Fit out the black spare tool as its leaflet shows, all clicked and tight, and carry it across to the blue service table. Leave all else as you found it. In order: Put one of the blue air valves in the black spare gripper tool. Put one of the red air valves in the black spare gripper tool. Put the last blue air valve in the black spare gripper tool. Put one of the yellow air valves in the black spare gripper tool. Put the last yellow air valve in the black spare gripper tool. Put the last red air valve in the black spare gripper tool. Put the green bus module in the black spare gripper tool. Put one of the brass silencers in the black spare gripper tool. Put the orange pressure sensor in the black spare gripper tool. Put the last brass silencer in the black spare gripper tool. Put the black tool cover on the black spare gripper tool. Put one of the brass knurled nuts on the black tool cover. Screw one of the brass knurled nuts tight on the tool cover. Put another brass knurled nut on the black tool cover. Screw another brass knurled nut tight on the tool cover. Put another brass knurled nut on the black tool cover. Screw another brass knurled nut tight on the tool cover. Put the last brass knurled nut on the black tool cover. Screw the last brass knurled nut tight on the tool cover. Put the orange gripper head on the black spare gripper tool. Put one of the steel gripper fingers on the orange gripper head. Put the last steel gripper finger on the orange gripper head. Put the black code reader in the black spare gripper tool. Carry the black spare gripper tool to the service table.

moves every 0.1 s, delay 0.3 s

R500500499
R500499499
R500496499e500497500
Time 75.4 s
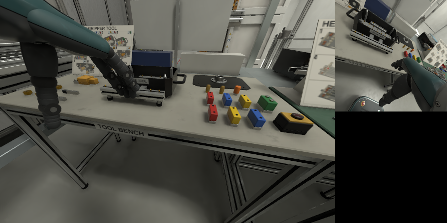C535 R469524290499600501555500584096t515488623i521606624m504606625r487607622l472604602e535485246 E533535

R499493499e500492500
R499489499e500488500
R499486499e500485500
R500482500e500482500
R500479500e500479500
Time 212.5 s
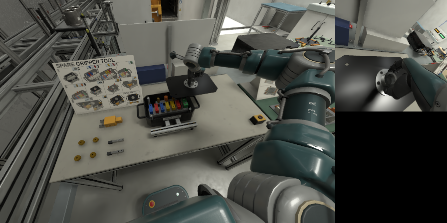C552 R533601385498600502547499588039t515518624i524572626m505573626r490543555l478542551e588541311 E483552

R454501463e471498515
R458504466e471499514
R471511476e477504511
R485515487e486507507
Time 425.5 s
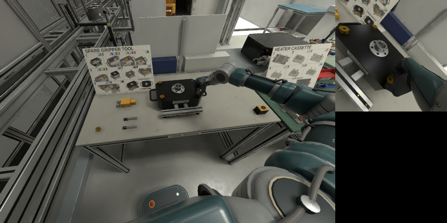C552 R547616376496600499460499592010t515529624i516562624m507545562r490543556l478541551e610559290 E483552

R499499499500502500500
R498499499500503500500
R498499499501504500500
R499499499501504500500
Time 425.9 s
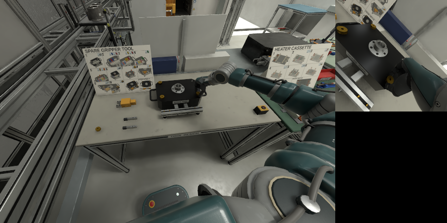C552 R547616376496600499463499593010t514529624i516562624m507545562r490543556l478541551e610559290 E483552

R499499499500503500500t510540480i507466482
R499499499500503499500
hold
R498499499500502500500
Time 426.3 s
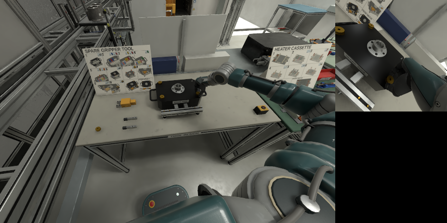C552 R547616376496600500467499594010t514529624i516562624m507545562r490543556l478541551e610559290 E483552

R498499499500502500500
R498498499500503500500
R498498499500504500500
R498499499500504500500
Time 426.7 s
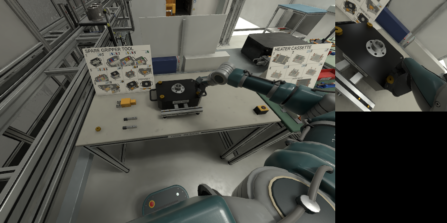C552 R547616376497600499470499595010t515529624i515562624m507545562r490543556l478541551e609559290 E483552

R498499499500503500500
R498498499500502500500
R499498499500502500500
R499498499501502500500
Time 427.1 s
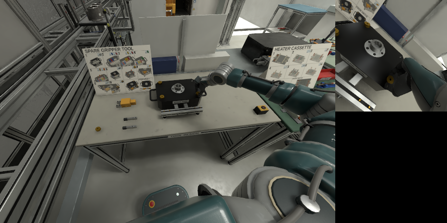C552 R547616376497600499474500597010t515529624i515562624m507545562r490543556l478541551e609559291 E483552

R498499499501502500500
R498499499500502500500
R498498499500503500500
hold
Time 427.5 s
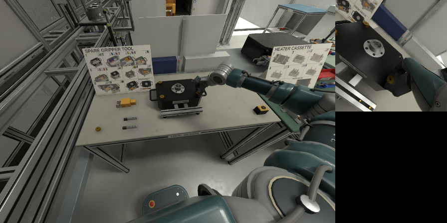C552 R547616376497600500476499597010t515529624i515562624m507545562r490543556l478541551e609559291 E483552

R499498499500502500500
R499499499500502500500
R498499499500502500500
R498498499500502500500
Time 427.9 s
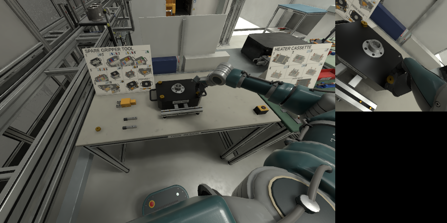C552 R547616376497600500479500598010t515529624i515562624m507545562r490543556l478541551e609559291 E483552

R498498499500502500500
R498498499501502500500
R498499499501502500500
R499499499500502500500
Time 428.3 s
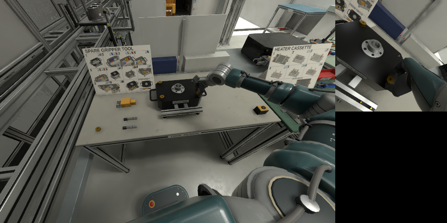C552 R547616376497600499481500598010t515529624i515562624m507545562r490543556l478541551e609559291 E483552

R498498499500502500500
R498498499500503500500e500496501
R498498499500505500500
R499498499500505500500
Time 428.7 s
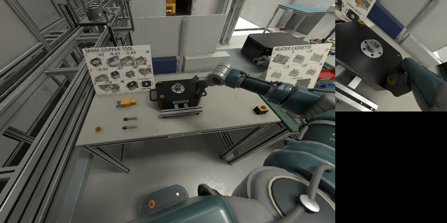C552 R547616376497600500483500599010t515529624i515562624m507545562r490543556l478541551e609559291 E483552

R499499499500505500500
R498499499500504500500
hold
hold
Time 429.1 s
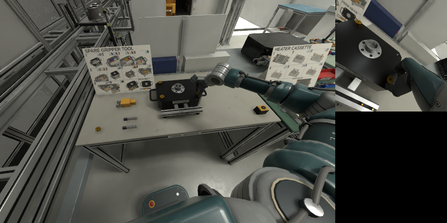C552 R547615376496600500488500599010t514529624i515563624m507545562r490543556l478541551e609558292 E483552

R499498499500498500500t510537483i506469485
R499497499500495500500t505518495i502485495
R499497499501493500500t500499500i499500500
R498497499501493500500i500501500
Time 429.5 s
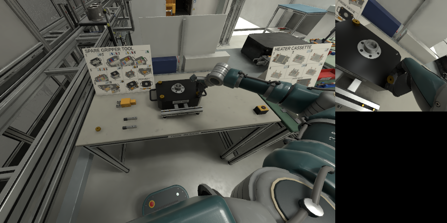C552 R546616376496600500491500600010t514529624i515563624m507545562r490543556l478541551e608558292 E483552

R499497498500493500500t500499500i500502500
R499497498500493500500t500499500i500502500
R500497499500493500500t500498499i500503500
R500496499500493500500t501496499i500504500m500499503r500499502l500499501
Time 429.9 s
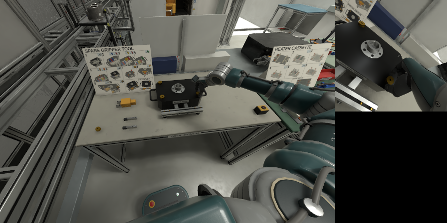C552 R546615376496600500481499598014t513526624i515564625m507545562r490543556l478541551e609558291 E483552

R497487498500495500500t501492500i500509501m500499506r500496504l500499504
R491477496500497500500t501494500i500507500r500499505l500499503
R474475490500496500500i500504500m499500506r500499503l501499505
R458482484500493499500t501500500i500501500m499500506r499501504l501499504
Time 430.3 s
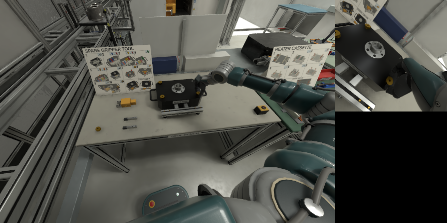C552 R546613376496600499471500596018t514523624i515569625m507544564r490543557l478541552e610558291 E483552

R447491481500490499500l501499504
R445496481500490500500r500500503l500500502e485500520
R445499481500491500500m500500502r500500502l500500501e482500522
R445500480501491500500m500500501e478501524
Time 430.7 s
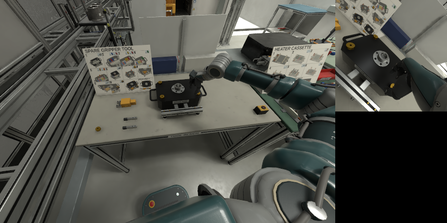C552 R535605372497600499464500593026t515518624i515575625m506544572r490541562l479539558e608557293 E483552

R445500480500491500500r500499501
R445499480500491501500r500499501
R445499481500491501500
R445500480501490500500r500500501
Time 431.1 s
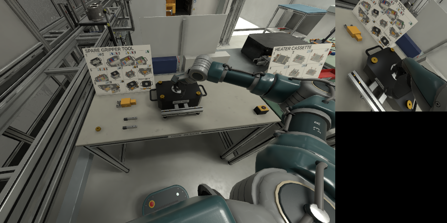C552 R513605364497600500452499588025t515519624i515575625m506544574r490541565l478539559e600557303 E483552

R445500480501490500500e464503524
R445500480501490500500e462500523
R445500481500491500500
R446499481500491500500
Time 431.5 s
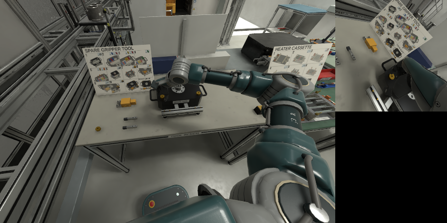C552 R491605357498600499441499581025t515519624i515575625m506544574r490540566l478539559e588559313 E483552

R446499481500491501500
R446500480501491501500
R445500480501491500500e453500513
R445499480501490500500e453499510
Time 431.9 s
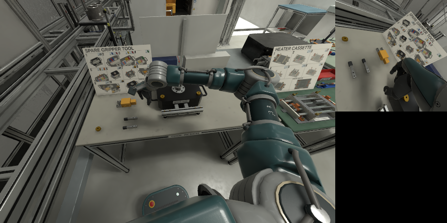C552 R469605350498600499431499572025t515519624i515575625m506544574r490540566l478539559e572559322 E483552

R445499480501490500500e452499507
R446499481501491501500e453500504
R446501481500491501500
R445500481500491501500
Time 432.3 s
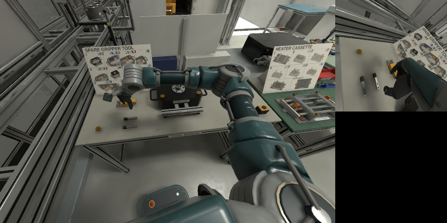C552 R447605342498600499422499562025t515519624i515575625m506544574r490540566l478539559e553560327 E483552

R445500480501490500500
R446502480501490500500
R450512482501491500500e454506489
R456524484501492501500e459513487
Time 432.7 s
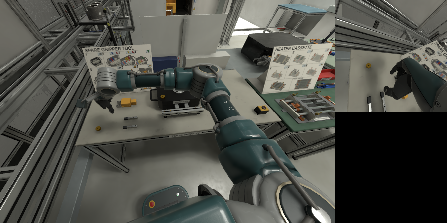C552 R425605335498600499414498551025t515519624i515575625m506544574r490540566l478539559e532560328 E483552

R471538488501495501500e474519489
R485546493
R496542497
R500530498
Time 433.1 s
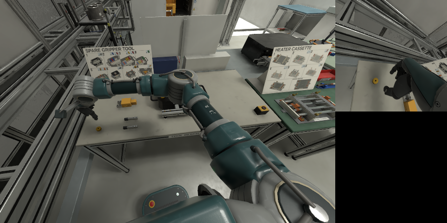C552 R405612328498600500408498540025t515519624i515575625m506544574r490540566l478539559e514563324 E483552

R501516499
R501508500500500500500
hold
R500501499
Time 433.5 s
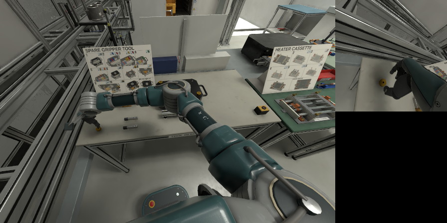C552 R403627327498600500408498540025t515519624i515575625m506544574r490540566l478539559e509571321 E483552

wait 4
R501500500
hold
hold
hold
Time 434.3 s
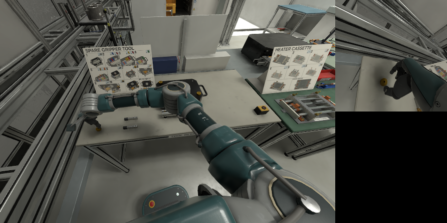C552 R403628327498600500408498540025t515519624i515575625m506544574r490540566l478539559e509573321 E483552

R501510499
R501520499t500502500i500497500
R500524498t500504500i500495500
R499519498i500495500
R500512499t500504500i500495500
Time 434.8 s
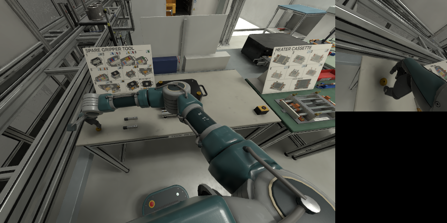C552 R403629328498600500408498540025t515519624i515575625m506544574r490540566l478539559e510573321 E483552

R501506499t500503500i500495500
Rt500503500i500495500
R500501499t500503500i500494500
Rt500503500i500494500
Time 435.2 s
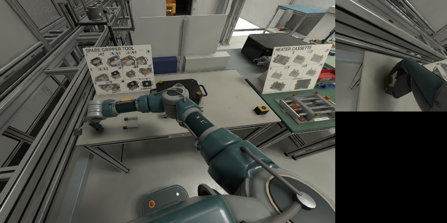C552 R403637328498600500408498540019t515523624i515570626m506544574r490540566l478539559e509578319 E483552

Rt499504500i500494499
Rt500501500i500497499
Rt500505499i501493498m500500499r500500499
Rt501509498i502489497m500500497r500500497l501500497
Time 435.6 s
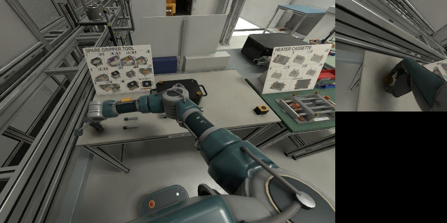C552 R403638328497600500408498540014t515526624i515565626m506544574r490540566l478539559e509578319 E483552

Rt501511497i502487496
R500499499m500500497r500500497
R500485499m500500497r500500497l501501498e501490503
R500468499i501491498m500500497l501501498e502480506
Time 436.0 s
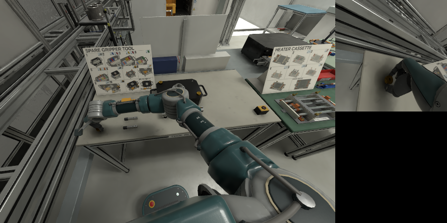C552 R403638328498600500408498540012t515526624i516563626m506544573r490540565l479539558e509578319 E483552

R500451499t501509498i501492498m500500497r500500497l500500498e503472508
R502445500t500505499i500495499m500500497l500500498e503471508
R510445505i501494498m500500497r500501498l500501498e510473509
R520452512500501500500l500501499e519477510
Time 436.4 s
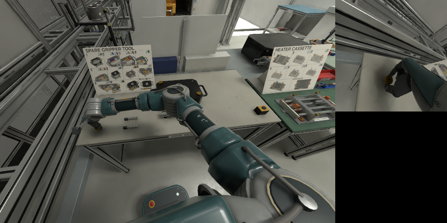C552 R403632328498600500408498540012t515527624i515562625m506544569r490540561l479540555e510575320 E483552

R534468520500503500500t500506499e533482512
R544484525500503500500t501507499i501493499r500501500
R550495528499503500500i501494499m500500501
R550498528499503500500t500506499
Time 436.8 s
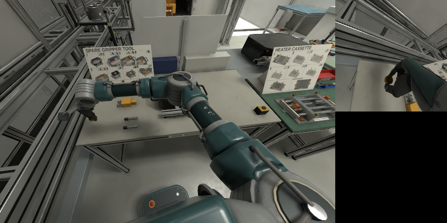C552 R407611330497600500408497540012t515526624i515563625m506544566r490541559l479541553e514564324 E483552

R550500528499504500500t500505499l500500501
R549500528500504499500i500494498e544498501
R549500528500504499500e545498498
R549499528500503500500e543499496
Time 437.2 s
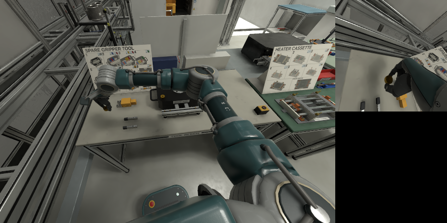C552 R426606341497600500410497544012t515526624i516563626m506544566r490542559l479541553e532562328 E483552

R550500528500503500500e542501494
R549499529500503500500e538499493
R549499529500504499500
R549500528499504499500
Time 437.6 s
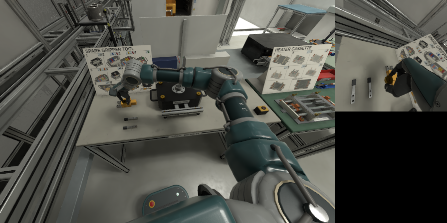C552 R446607353497600500413497549012t515526624i515563626m506544566r490542559l478541554e551562327 E483552

R550500528499503499500
R550499528500503500500
R549499528500504500500
R549500528500504500500e525498488
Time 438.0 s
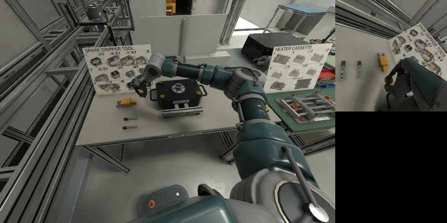C552 R467606365497600500415497553012t515526624i515563626m506544566r490542559l478541554e566561324 E483552

R549499529500503500500
R549499529500503499500
R549499528500504499500
R549499528500504500500
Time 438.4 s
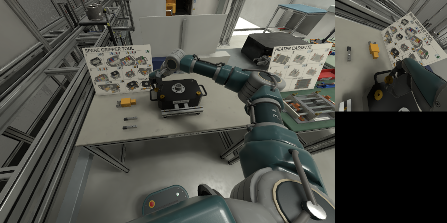C552 R487607377497600499418498557012t515526624i515563626m506544566r490542559l478541554e577562319 E483552

R549499528500504500500
R550499528500503500500e506500496
R549499528500503500500t501507499i501493499e502498499
R549499528500504499500t501506499i501494499
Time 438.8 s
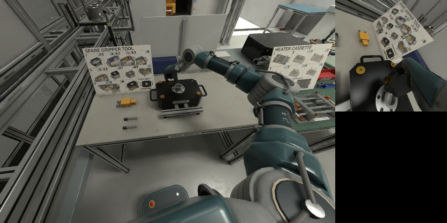C552 R507606389497600500421498561012t515526624i515563626m506544566r490542559l478541554e584562315 E483552

R548500527500504499500t500507498i501493498
R544503525t500508498i501491497m500501499r500500499l500500499
R532508518501502500500t500510498i501490497m500501498r500501498l500501498
R518513510501502500500t501511498i502490497m500501498
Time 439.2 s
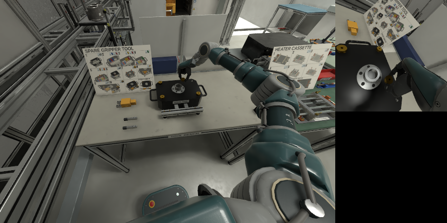C552 R528607401496600499424498565012t516526624i515563626m506544566r490542559l478541554e585562314 E483552

R508511503t501512497i502489497m500500498r499501498
R502505499t501508498i501492498l500500499
R499500498t500505499i500495499m500499500l501500500
Rm500500502r500499501l501499501
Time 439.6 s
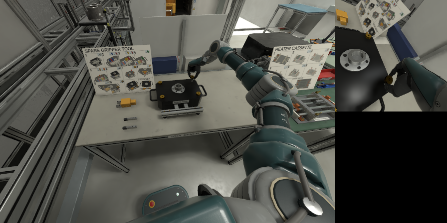C552 R542610409496600500426497568012t515527624i515562626m506545564r490543557l478542552e583564315 E483552

Rt501505499r500499502l501499502
Rm500500502r500499502
hold
R499499498
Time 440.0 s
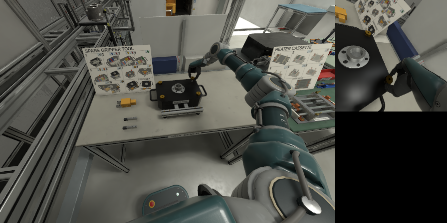C552 R543612410496600500427497568012t515527624i515563626m506544564r490543557l478541552e582564316 E483552

hold
hold
R499499498
hold
hold
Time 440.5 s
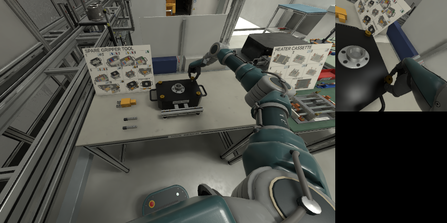C552 R542612410496600500427497568012t516527624i515563626m507544566r490542559l478541553e582564316 E483552

R499502497
R500504497
R500506497
R500506498
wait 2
R499500498t500506499i501492498m500500501
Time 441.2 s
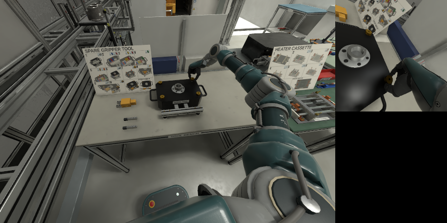C552 R543613410496600500427497568012t516527624i515563626m507544566r490542559l478541553e583565315 E483552

Rt500507498i501491497m499500500
Rt501511497i502489497m500500501
Rt500500499i500501500m500500502r500500502l500500501
Rt500495500i500505500l500500502
Rt496496500i504505500m500500503r500499503l500499503
Rt490499500i510501500
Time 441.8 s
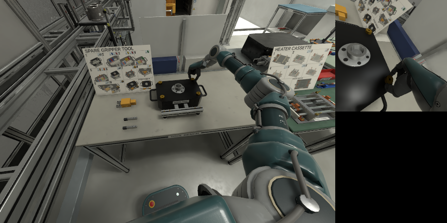C552 R543614410496600500427497568012t515527624i515563626m506544566r490542559l478541553e583566315 E483552

Rt486504500i514496500m500500502r500500502l501500502
Rt486507500i512493500m500500502r500500502
Rt494508501i506492500
Rt503511500i498490499l500500501
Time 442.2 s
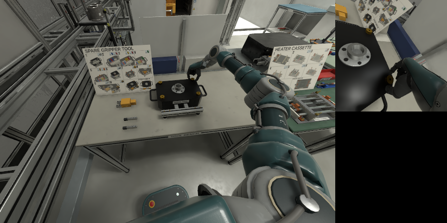C552 R543615410496600500427498568017t508523624i523567626m506544570r490541562l478540556e583566315 E483552

Rt509513499i493487497m500500501r500500501
Rt511508499i493490497
hold
R499499498500500499500t510506499
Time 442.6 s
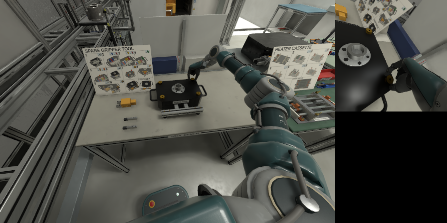C552 R543615410496600500427497568002t501534624i530557626m506544571r490541564l478540558e583566315 E483552

Rt510507498i494491496m500500501r500500501
Rt511508498i493492496l501500501
Rt512508498i493491496
R500499498500500500500t512510497i494490496
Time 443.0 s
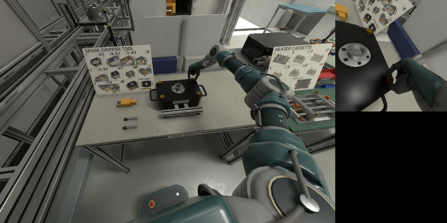C552 R543615410497600500427498568004t503532624i527558626m506544572r490541564l478540558e583566315 E483552

Rt511511497i495489496
Rt510512496
Rt504499500i497501500
Rt502497500i499503500
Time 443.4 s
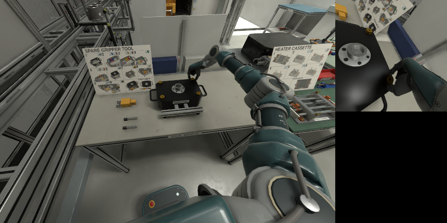C552 R543615410497600500427498568010t510528624i519562626m506544573r490541565l479540559e583566315 E483552

Rt501495500i499505500
Rt499496500i502504500
Rt493499500i508501500
Rt487503500i513497500
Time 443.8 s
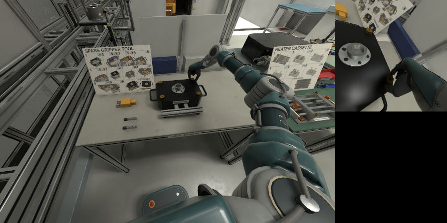C552 R543615409497600500427498568014t514525625i515565626m506544573r490541565l479540559e582566315 E483552

Rt485507500i514493500
Rt490508500i508492500
Rt500510500i501491499
Rt507512499i494488497
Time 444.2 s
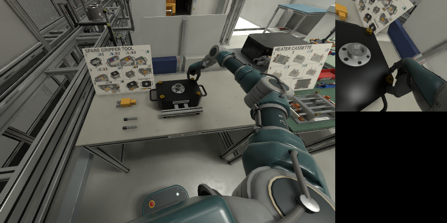C552 R543615409497600499427498568016t505524625i526566626m506544573r490541565l479540559e582566315 E483552

Rt510512498i492487496
Rt510506499i494491497
Rt510506499
Rt511506499i495492496
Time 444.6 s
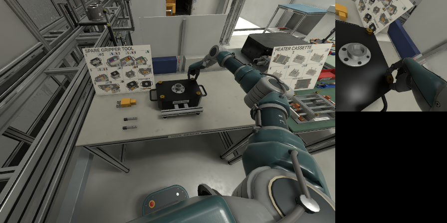C552 R543615409497600499427498568001t501534625i529557626m506544573r490541565l479540559e582566315 E483552

Rt511507498i494492496
Rt512508498i493491496
Rt511509497i493491496
Rt511510497i494490496
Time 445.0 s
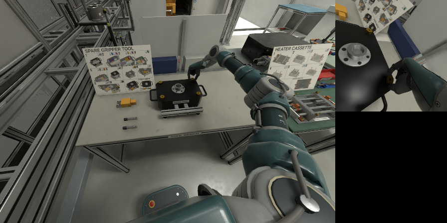C552 R543615409497600499427498568005t504532624i527559626m506544573r490541565l479540559e582566315 E483552

Rt510512496
Ri498488496
R499498498t503498500i498502500
Rt501495500i498505500
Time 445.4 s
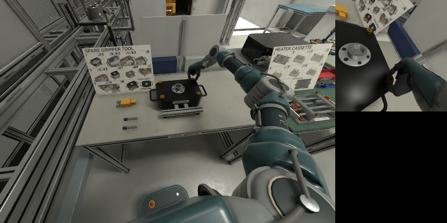C552 R543615409497600499427498568011t511528624i518563626m506544573r490541565l479540559e582566315 E483552

Rt500495500i500505500
Rt496497500i505503500
Rt489501500i511499500
Rt485506500i514494500
